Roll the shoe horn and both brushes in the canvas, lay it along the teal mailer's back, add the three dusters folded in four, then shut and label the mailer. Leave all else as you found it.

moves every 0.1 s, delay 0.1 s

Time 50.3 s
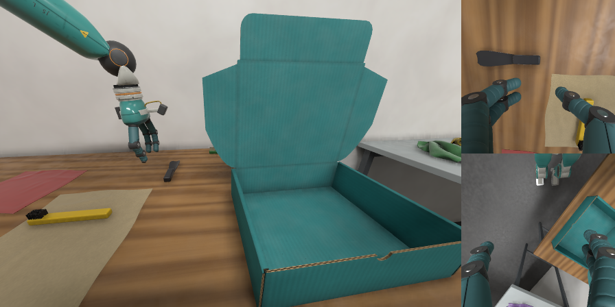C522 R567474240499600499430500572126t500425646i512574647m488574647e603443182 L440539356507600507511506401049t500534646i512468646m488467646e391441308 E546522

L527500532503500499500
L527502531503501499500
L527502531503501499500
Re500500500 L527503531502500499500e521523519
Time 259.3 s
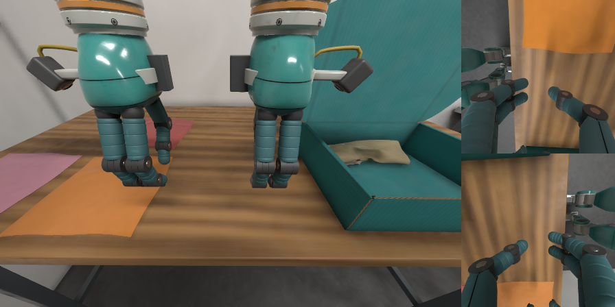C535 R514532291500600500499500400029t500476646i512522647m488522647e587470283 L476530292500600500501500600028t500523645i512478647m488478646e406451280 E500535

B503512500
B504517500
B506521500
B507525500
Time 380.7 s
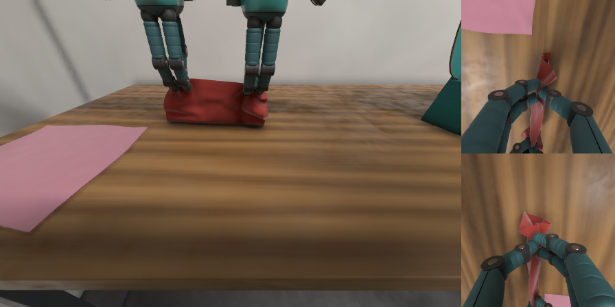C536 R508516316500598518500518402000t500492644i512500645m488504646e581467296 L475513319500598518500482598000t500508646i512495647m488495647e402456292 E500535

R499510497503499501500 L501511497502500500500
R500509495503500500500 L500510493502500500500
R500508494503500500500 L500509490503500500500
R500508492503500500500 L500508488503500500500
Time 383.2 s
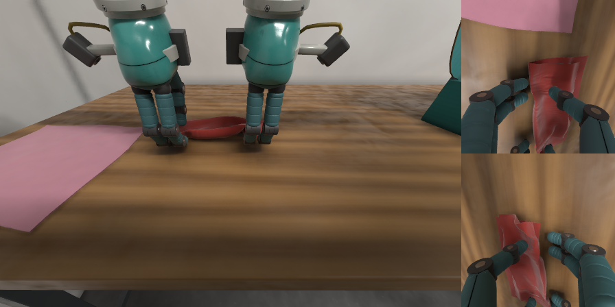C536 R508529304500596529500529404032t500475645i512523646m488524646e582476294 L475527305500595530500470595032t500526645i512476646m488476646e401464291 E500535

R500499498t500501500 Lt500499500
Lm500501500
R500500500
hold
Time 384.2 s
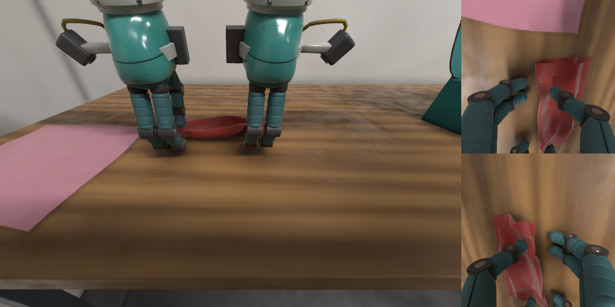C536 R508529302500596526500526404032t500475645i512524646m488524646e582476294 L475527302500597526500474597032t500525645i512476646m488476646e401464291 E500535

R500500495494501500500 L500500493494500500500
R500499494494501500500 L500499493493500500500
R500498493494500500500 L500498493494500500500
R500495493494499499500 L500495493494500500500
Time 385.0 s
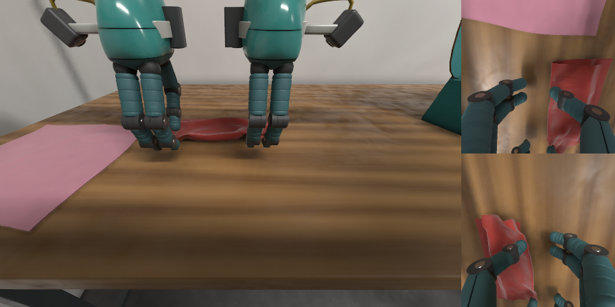C536 R508525297500600509500509400032t500475645i512524646m488524646e582475295 L475524297499600508500492600032t500525645i512476646m488476646e401462291 E500535

R500489505495500500500 L495489505495500500500
R500490505496500500500 L496491505496500500500
R500493504 L497493505498500500500
R500497502499500500500 L498497503499500500500
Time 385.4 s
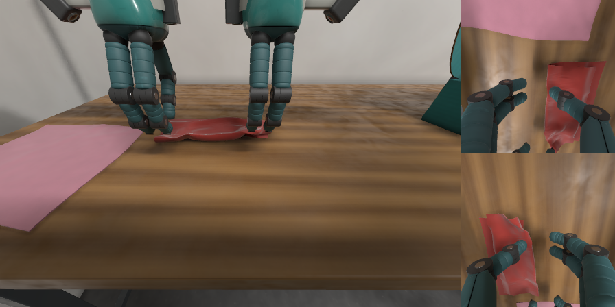C536 R508521299500600501500501400032t500475645i512524646m488524646e581472295 L473519298499600501500499600032t500525645i512476646m488476646e399460290 E500535

R500499501
L500500500
hold
R500499500 L500499500
R500494500501500500500e500495498 L500494500e500498498
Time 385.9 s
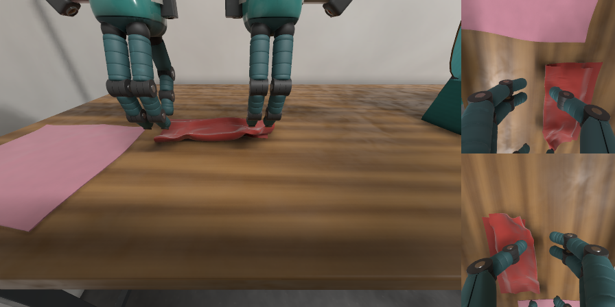C536 R508520300500600500500500400032t500475645i512524646m488524646e581472295 L473518299499600500500500600032t500525645i512476646m488476646e399459290 E500535

R500485500e500487495 L500484500501500500500e500495495
R500476500501500500500e500477492 L500476501502500500500e501488493
R500471500501500500500e500473491 L500472500e501483491
R500470500501500500500e499472490 L500471500501500500500e502480490
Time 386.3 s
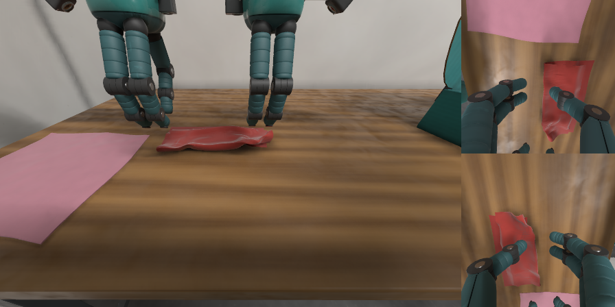C534 R512512307500600502500502400032t500475645i512524646m488524646e585463300 L477510307499600502500498600032t500525645i512476646m488476646e403455294 E500535

R500476500e499474489 L500476500e502480489
R500480500e500475487 L500480500e502480488
R500483500e499477486 L500482499e503482487
R500486500e498481484 L501486499499500500500e503484485
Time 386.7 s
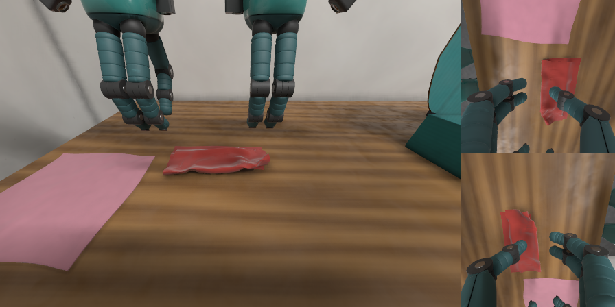C535 R515517305500600503502503400032t500475645i512524646m488524646e588468294 L479515304499600502498498600032t500525645i512476646m488476646e408461285 E500535

R500496499498500500500e498488482 L500496499498500500500e504489484
R500504499497500500500e498498489 L500504500498500500500e503499490
R500506499 L500506500
L500505499499500500500
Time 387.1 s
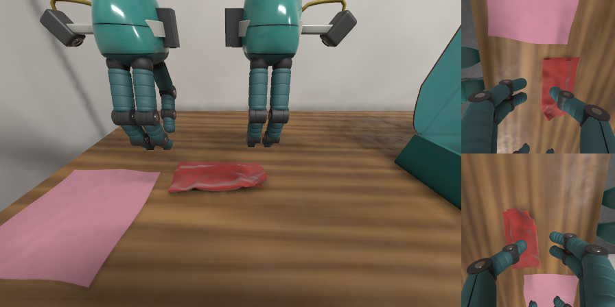C535 R511530302501600500500500400032t500475645i512524646m488524646e582480285 L475528301499600500500500600032t500525645i512476646m488476646e405474280 E500535

L500496501
hold
R500498500t500497500i500502500m500502500 L499498500
R500499502500503500500 L497499500
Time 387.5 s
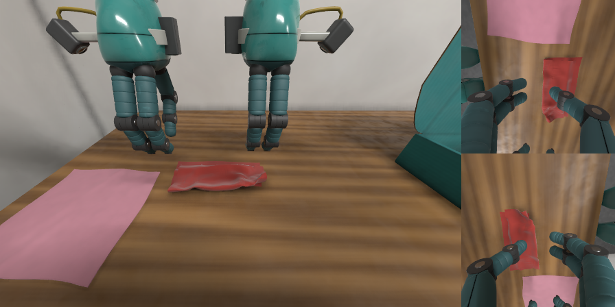C535 R511529302500600500500500400032t500475645i512524646m488524646e582479285 L475528301499600500500500600032t500525645i512476646m488476646e404474280 E500535

R499500503500506500500 L495499500
R497501503500509500500 L493499501
R496501505501513500500 L490499500
R496502506501515500500 L488500500
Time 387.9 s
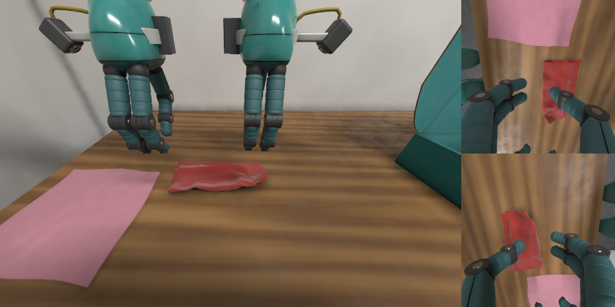C535 R510530303500600500489500401037t500472645i512526646m488526646e581480285 L473528302499600500500500600032t500525645i512476646m488476646e402473278 E500535

R496503506500516500500 L487500501
R495504506500517501500 L486500501
R495504506500517501500 L486500500
R495504506500517500500 L487500500
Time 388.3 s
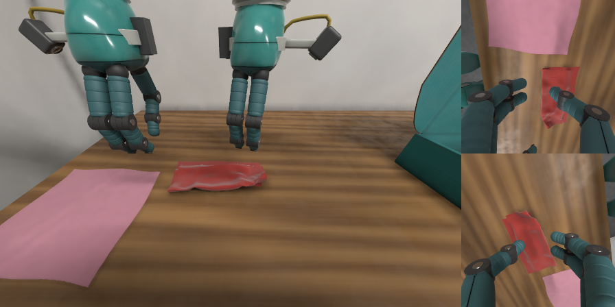C535 R508531306500600500464500407037t500472645i512526646m488526646e579481286 L467528302499600500500500600032t500525645i512476646m488476646e397473275 E500535

R494504506500517500500 L487500501
R494505505501516500500 L487500501
R494506505501516500500 L487501500500500499500
R494506505500517500500 L487501500
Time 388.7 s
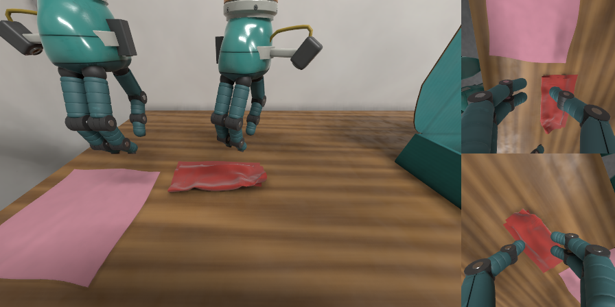C535 R506534309500600501442501419037t500472645i512526646m488526646e575483286 L461528302500600500500500600032t500525645i512476646m488476646e392472272 E500535

R494506506500517500500 L487501500
R494506505500516500500 L487501501
R494507505500517501500 L488501500
R494507505501517501500 L488501500
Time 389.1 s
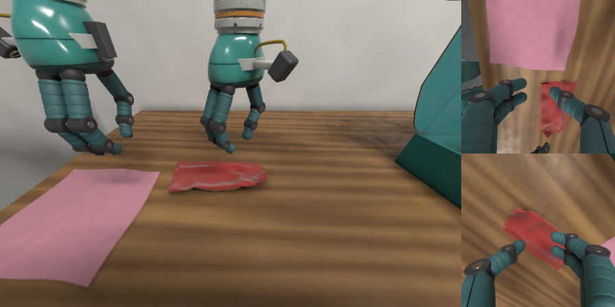C535 R503537311501600500423501436037t500472645i512526646m488526646e572485286 L455529302500600500500500600032t500525645i512476646m488476646e388472269 E500535

R493507505501516500500 L488501500
R493508505500516500500 L487501500
R493509505500517500500 L488501500501500500500
R492510504500517500500 L488502500
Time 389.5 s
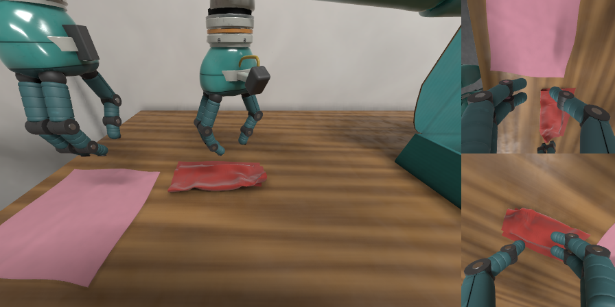C535 R500540313500600501409501458037t500472645i512526646m488526646e568488286 L450529302500600500500500600032t500525645i512476646m488476646e384471265 E500535

R492511504500517500500 L488502500
R492511504500517500500 L487502500
R493510504500516500500 L488502500
R493510504500514500500 L490502500
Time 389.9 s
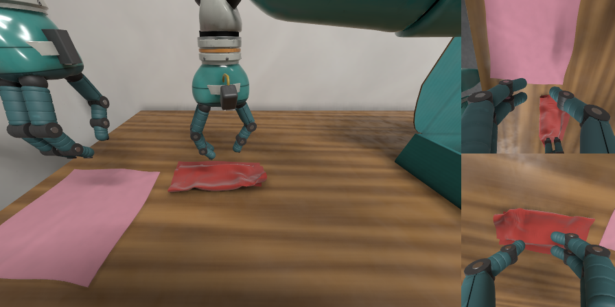C535 R497545315501600500401501483037t500472645i512526646m488526646e564491286 L444530302500600501500499600032t500525645i512476646m488476646e380471262 E500535

R494509503500512500500 L492502500
R495506502500509500500 L493501500
R497504502501506500500 L495501501
hold
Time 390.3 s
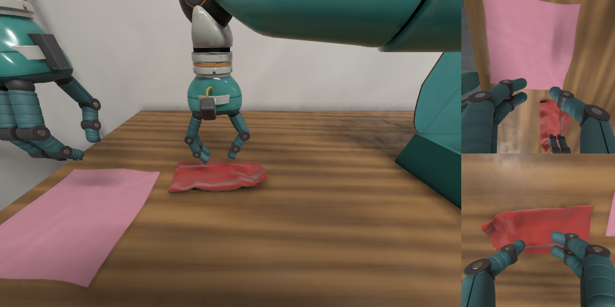C535 R494548316501600500400501500037t500472645i512526646m488526646e561493285 L441531302500600501500499600032t500525645i512476646m488476646e379471260 E500535

L500500500
hold
R500500500
R500501500
R500504500500500501500
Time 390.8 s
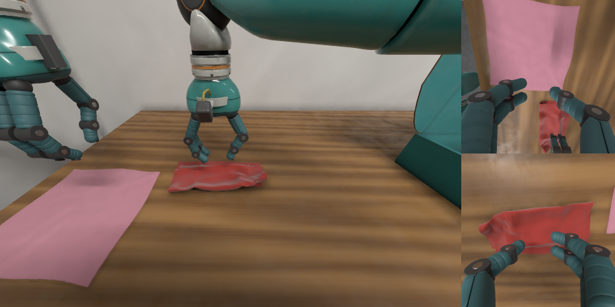C535 R494549316501600501400501501037t500472645i512526646m488526646e561493285 L441531302500600501500499600032t500525645i512476646m488476646e379471260 E500535

R500507500
R500510500
R499512500499500501500
R500514500
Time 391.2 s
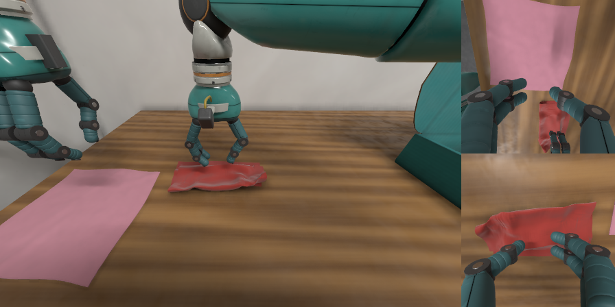C535 R494552316500600500400500501037t500472645i512526646m488526646e561495284 L441531302500600501500499600032t500525645i512476646m488476646e379471260 E500535

R500514500500500501500
R500514500
R500513500500501501500
R500510500
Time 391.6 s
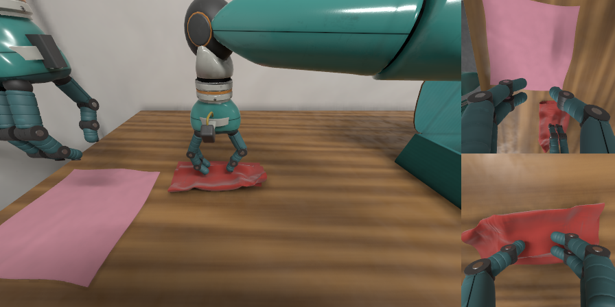C535 R494558316499600500400499501037t500472645i512526646m488526646e561498283 L441531302500600501500499600032t500525645i512476646m488476646e379471260 E500535

R500507500
hold
hold
hold
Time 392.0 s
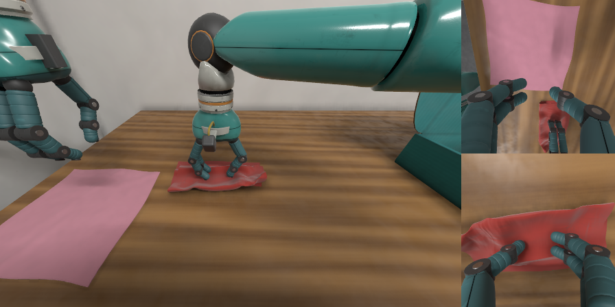C535 R494561316498600500400498502037t500472645i512526646m488526646e561499283 L441531302500600501500499600032t500525645i512476646m488476646e379471260 E500535

R500500500
R500501500
R500502500
R500502500
R500502500
